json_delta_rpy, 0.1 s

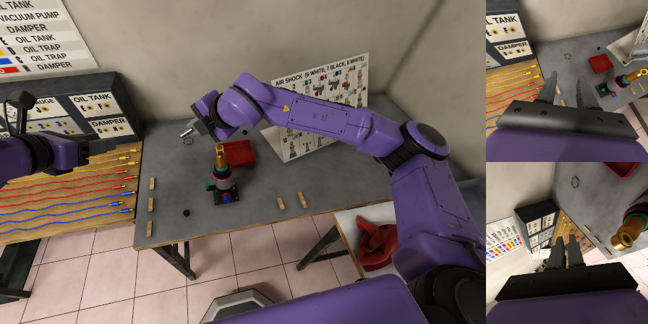R 531 12 280, 54 50 -68, -53 -43 -73, 11. L 517 229 289, 69 -40 -61, -50 -87 0, 39. Base. Camera 123 -16 651, 59 -13 -80, -22 -98 0

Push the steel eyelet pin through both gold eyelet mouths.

{"right": {"position": {"x": -11.9, "y": -19.6, "z": -0.6}, "rotation": {"roll": 3.5, "pitch": 4.3, "yaw": -2.4}, "grip": 0.08}}
